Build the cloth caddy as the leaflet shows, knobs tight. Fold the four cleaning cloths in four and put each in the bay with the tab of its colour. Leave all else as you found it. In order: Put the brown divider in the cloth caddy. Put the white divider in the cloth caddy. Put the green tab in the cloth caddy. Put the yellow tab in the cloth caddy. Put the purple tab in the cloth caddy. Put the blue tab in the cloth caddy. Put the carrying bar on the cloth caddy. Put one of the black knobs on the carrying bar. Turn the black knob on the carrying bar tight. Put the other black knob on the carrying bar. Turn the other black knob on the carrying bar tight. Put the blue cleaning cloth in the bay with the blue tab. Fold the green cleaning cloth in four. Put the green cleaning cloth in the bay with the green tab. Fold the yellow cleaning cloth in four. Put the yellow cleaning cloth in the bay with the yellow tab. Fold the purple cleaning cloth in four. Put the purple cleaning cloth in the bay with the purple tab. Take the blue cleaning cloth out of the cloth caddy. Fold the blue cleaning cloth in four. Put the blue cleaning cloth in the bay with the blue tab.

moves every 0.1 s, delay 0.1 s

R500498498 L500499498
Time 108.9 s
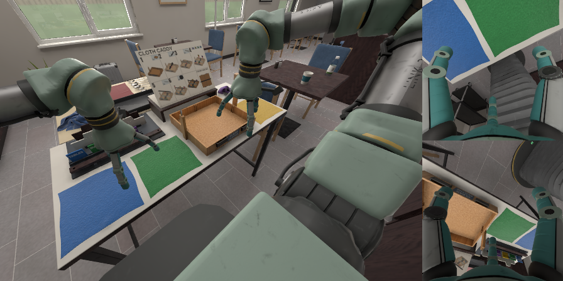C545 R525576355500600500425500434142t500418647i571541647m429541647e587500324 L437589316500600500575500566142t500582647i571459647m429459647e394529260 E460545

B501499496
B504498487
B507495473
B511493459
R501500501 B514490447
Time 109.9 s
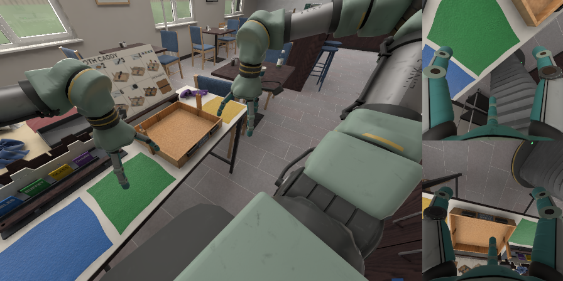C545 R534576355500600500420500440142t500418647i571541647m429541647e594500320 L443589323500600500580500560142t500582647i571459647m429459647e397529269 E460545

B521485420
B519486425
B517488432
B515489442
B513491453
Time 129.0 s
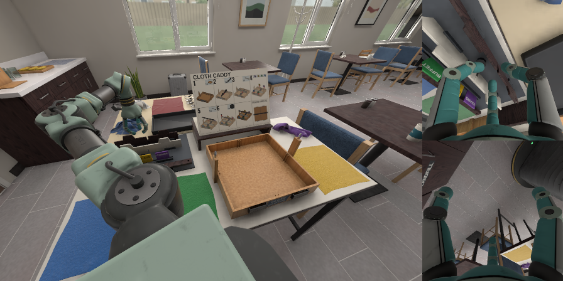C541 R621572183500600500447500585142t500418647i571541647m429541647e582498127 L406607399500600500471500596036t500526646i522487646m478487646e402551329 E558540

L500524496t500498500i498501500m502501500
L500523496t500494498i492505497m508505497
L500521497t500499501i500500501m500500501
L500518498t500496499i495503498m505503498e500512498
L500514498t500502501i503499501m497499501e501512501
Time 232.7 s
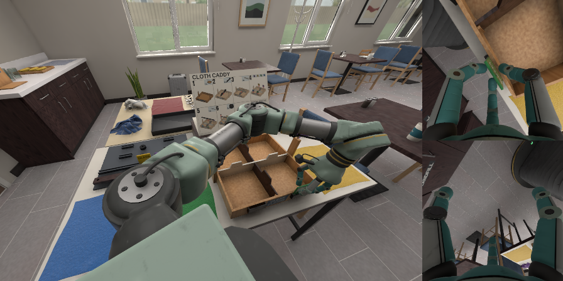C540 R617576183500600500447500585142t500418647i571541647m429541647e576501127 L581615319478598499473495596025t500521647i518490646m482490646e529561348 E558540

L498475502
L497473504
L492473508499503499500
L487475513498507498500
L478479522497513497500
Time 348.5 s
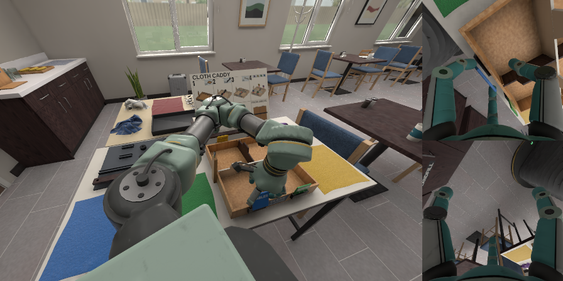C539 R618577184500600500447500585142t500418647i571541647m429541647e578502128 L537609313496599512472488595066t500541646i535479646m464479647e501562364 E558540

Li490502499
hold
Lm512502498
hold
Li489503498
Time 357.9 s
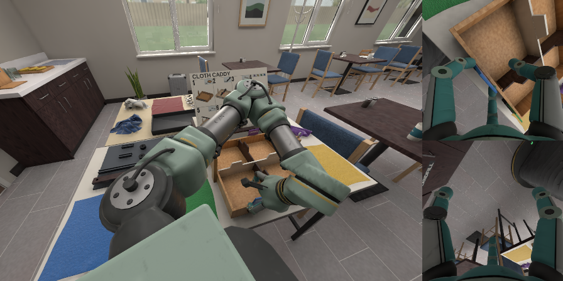C540 R621575180500600500447500585142t500418647i571541647m429541647e580501125 L542612309487589543476455586067t500541646i537479646m465479647e529545349 E558540

L498502501
hold
hold
Li485499498
hold
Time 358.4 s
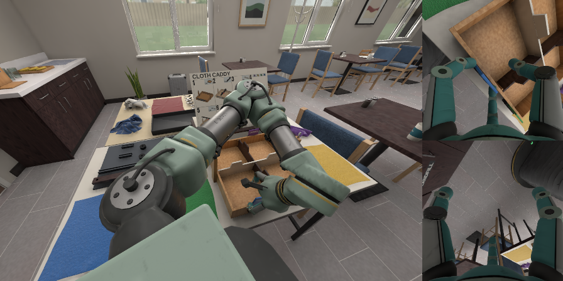C540 R621575180500600500447500585142t500418647i571541647m429541647e580501125 L542612309487589543476455586066t500541646i536480646m464479647e529545349 E558540

hold
Li484499498
L499500501
L499499501i484499499
L499498501
L499497501501500499500
L498496500i484498498
L498495500
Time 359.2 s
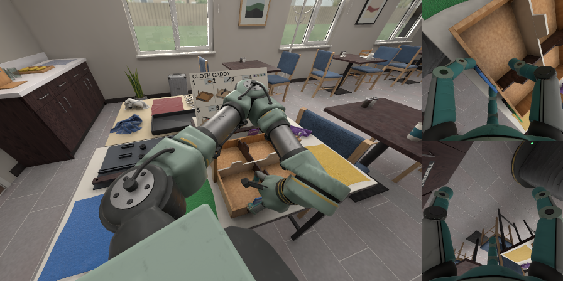C540 R621575180500600500447500585142t500418647i571541647m429541647e580501125 L542612309487589543476455586067t500541646i536477648m464479646e529544349 E558540

L499494500i484502497
L499495500
Li484504496
L500498500
Li484505496
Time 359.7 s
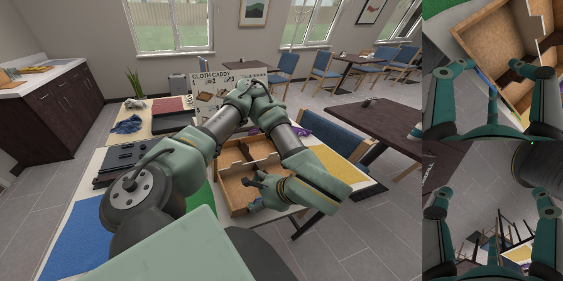C540 R621575180500600500447500585142t500418647i571541647m429541647e580501125 L542610309487589544476454586067t500541646i536477647m464480646e529543348 E558540

L500499501
hold
Li484504495
hold
L499499500m515502497
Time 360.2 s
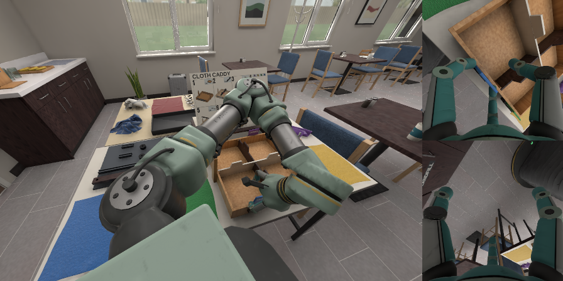C540 R621575180500600500447500585142t500418647i571541647m429541647e580501125 L542610309487589544476454586066t500541646i536479647m464480646e529543348 E558540

hold
hold
hold
Li484503497
L499500500
L499501500
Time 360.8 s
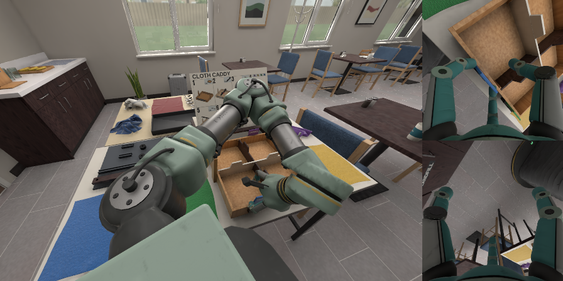C540 R621575180500600500447500585142t500418647i571541647m429541647e580501125 L542610309487589544476454586066t500541646i536479646m464480646e529543348 E558540

L499502500
L499502501
L498502501
L498502501
L498502500
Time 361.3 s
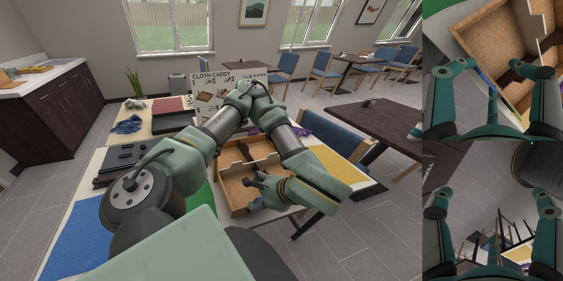C540 R621575180500600500447500585142t500418647i571541647m429541647e580501125 L542611309487589544476454586066t500541646i536480646m464480646e529544348 E558540

L498502500
L498502500i483503498m516501498
L498502500
hold
hold
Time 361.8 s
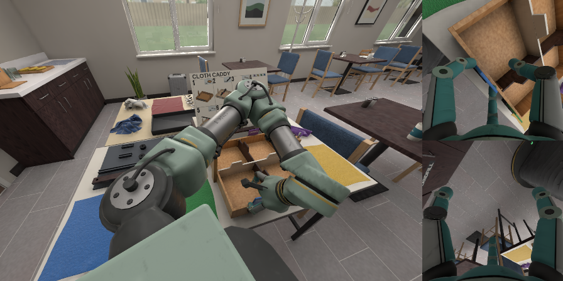C540 R621575180500600500447500585142t500418647i571541647m429541647e580501125 L542612309487589544476454586066t500541646i536480647m464479647e529545348 E558540

L499500500
Li483503496
hold
Li482503496m515502497
hold
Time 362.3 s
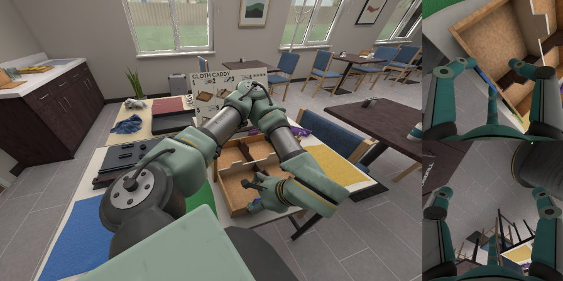C540 R621575180500600500447500585142t500418647i571541647m429541647e580501125 L542612309487589544476454586066t500541646i536480647m464479647e529545348 E558540

Lm515502496
Lt500504500i486500496m512500497
L498499500t500505500i487499496m510499497
L497499500t500504500
L496499500t500507500i493497498m504497499
L496499500i495497499m503496499
L496499500i497497499m502496499
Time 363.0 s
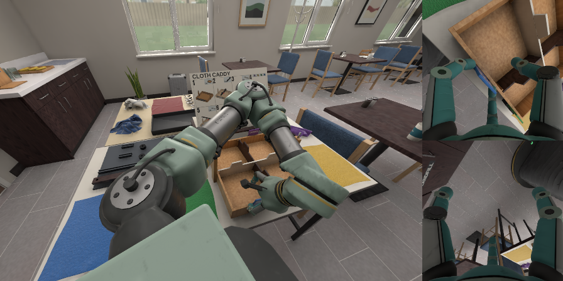C540 R621575180500600500447500585142t500418647i571541647m429541647e580501125 L542613309487589544476454586074t500548646i536476646m463476646e529545348 E558540

Lt500502500i499498499m502497499
Li500498500m501498500
Li502498500m501499500
Li503498501m500499501
Li504498501m499500501
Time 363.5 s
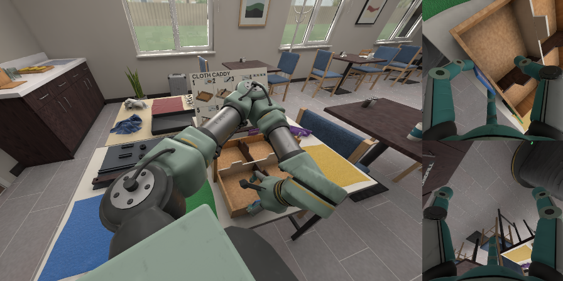C540 R621575180500600500447500585142t500418647i571541647m429541647e580501125 L541613309487589544475454586079t500551646i536473646m461474646e529545348 E558540

Li506501501m496501501
Li506502500m495501500
L499498500i504502500m496501500
L499494500
L498490501
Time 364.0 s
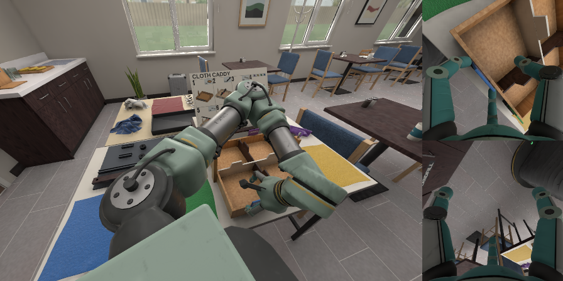C540 R621575180500600500447500585142t500418647i571541647m429541647e580501125 L541613309487589544476454586085t500551646i543474646m457474647e529545348 E558540

L498485501
L498481503
L498477503
L498476506498500499500
L497476509495500499500
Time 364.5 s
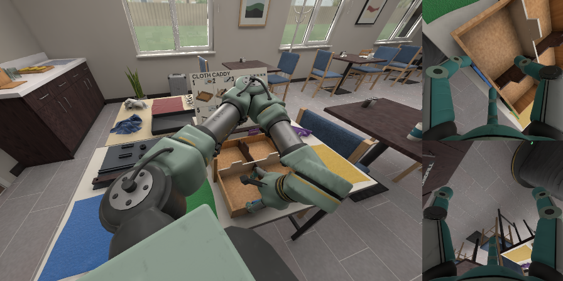C540 R621575180500600500447500585142t500418647i571541647m429541647e580501125 L541607309488589544476455586085t500551646i544474646m456475647e528541349 E558540

L496477514492500498500
L495479518489500497500
L495481520488500496500
L495484520487500496500
L496486517489500496500
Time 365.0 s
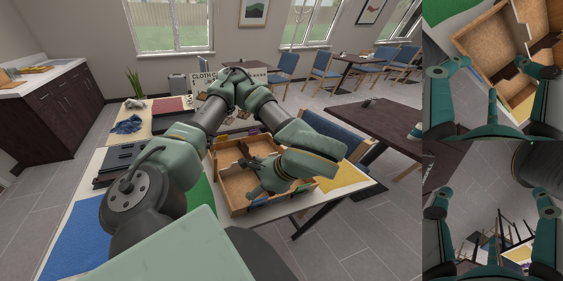C540 R621575180500600500447500585142t500418647i571541647m429541647e580501125 L540599314490594533474466590085t500551646i544474646m456475647e511537357 E558540

L496488514491500497500
L497491510494500498500
hold
hold
hold
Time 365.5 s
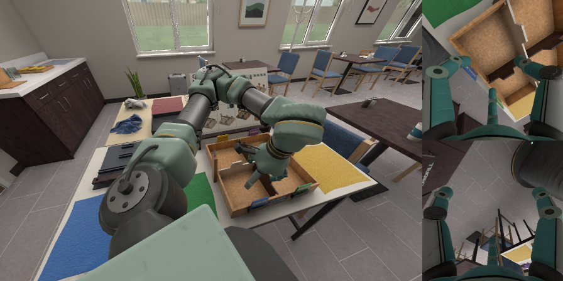C540 R621575180500600500447500585142t500418647i571541647m429541647e580501125 L540595319493597523474476593085t500551646i544474646m456475647e501538361 E558540

hold
hold
hold
L496497507
L492494515499499499500t500499500
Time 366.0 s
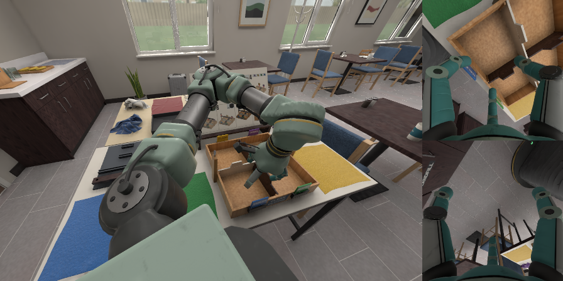C540 R621575180500600500447500585142t500418647i571541647m429541647e580501125 L540595319493597523473476593085t500551646i544474646m456475647e501538361 E558540

L488490526497499499500
L484486535495500498500i499501500m501501500
L481483544494500498500i500501500
L478481550494500498500t500499500i499501500
L476480554493500498500
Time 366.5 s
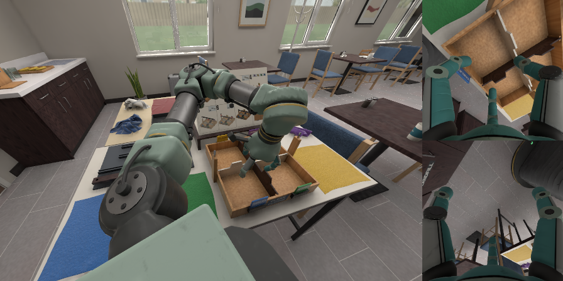C540 R621575180500600500447500585142t500418647i571541647m429541647e580501125 L536592328494598519473480594084t500550647i543475646m457475647e487537364 E558540

L475480555493500498500m501500500
L472481553493500498500
L468482549494500498500t500499500
L460485540494500498500t500495500i494503500m505503500
L453488532495500498500t500499500i499500500m500501500
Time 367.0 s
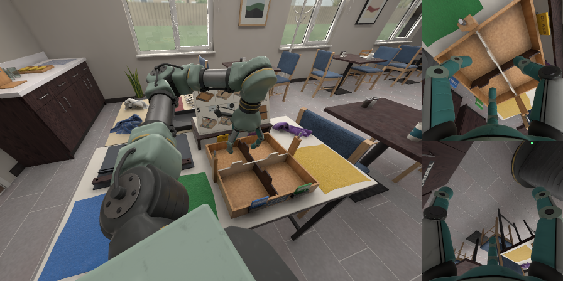C540 R621575180500600500447500585142t500418647i571541647m429541647e580501125 L526585350497600509472490596082t500549647i543475646m458475647e459540363 E558540

L445492524495500498500t500495499i494504499m506504499
L440495519495500498500t500501500i501500500m499500500
L438498514495500499500t500501500m499499500
L437500510495500499500
L438505505m499499500
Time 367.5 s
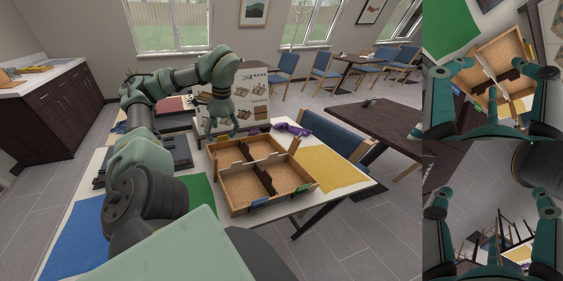C540 R621575180500600500447500585142t500418647i571541647m429541647e580501125 L507582358500600503472497596076t500547646i540477646m460477646e441547358 E558540

L439510499
L440515494e453530470
L440518490t500499500i498501500m501501500e449524463
L440520488i499500500m501500500e446515456
L439520487e444507449
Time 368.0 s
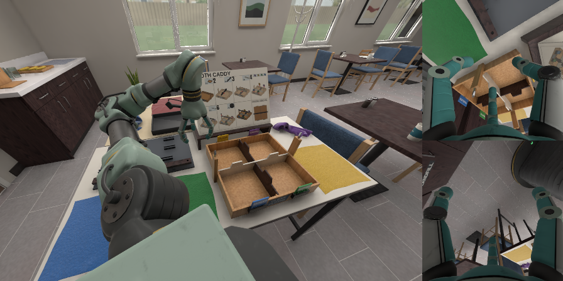C541 R617578185500600500448500585142t500418647i571541647m429541647e576503129 L481589363501600500472500596078t500547646i540477646m459477646e419562353 E558540

L439521487i501499500e445498443
L440520487e447494439
L440520487
L440520487i499500500
L441521486
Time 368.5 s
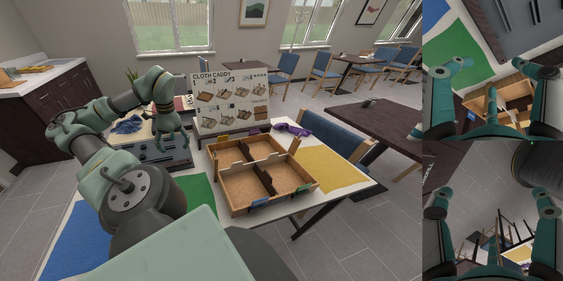C540 R621576180500600500447500585142t500418647i571541647m429541647e581501125 L460596354500600500472500596077t500546646i540477646m460476646e399561323 E558540

L441522487
L444526487
L448529487e482512446
L455533488
L463534489
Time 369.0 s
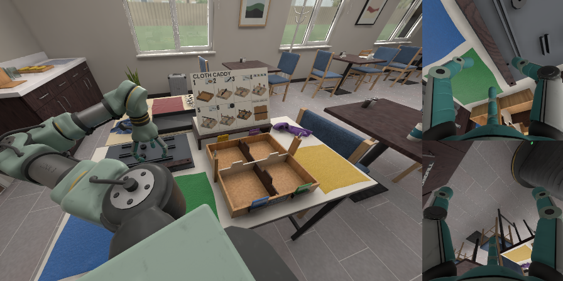C540 R621575180500600500447500585142t500418647i571541647m429541647e581501125 L439605350500600500472500596077t500546646i540477647m460476646e390563301 E558540

L471532492
L478527493
L486518496
hold
hold
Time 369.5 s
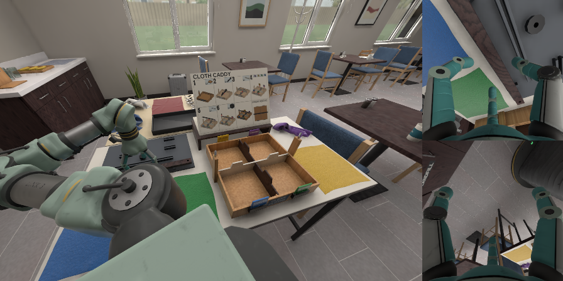C540 R622576181500600500447500585142t500418647i571541647m429541647e581501125 L430616347500600500472500596077t500546646i540477647m460476646e388568292 E558540

L499500499
hold
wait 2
L499501499i499501500m501501500
L500504499t500495499i494504499m506504499
L500508499t500497500i498501500m502502500
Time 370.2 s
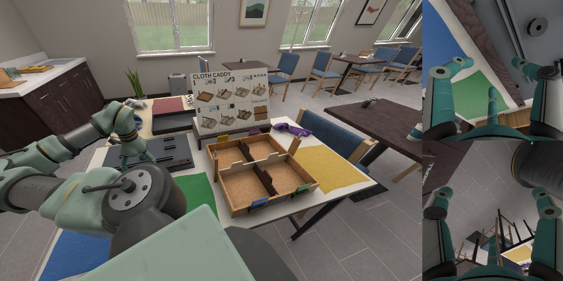C540 R622576181500600500447500585142t500418647i571541647m429541647e581501125 L429617347500600500472500596076t500546646i539477647m460477646e388568291 E558540

L500512499t500494500i493505499m507505499
L500514500t500498501i500500501m501500501
L499516500t500495499i493504499m507504499
L499516500t500498500i500500501m501500500
L499516499t500495499i493504499m506504499
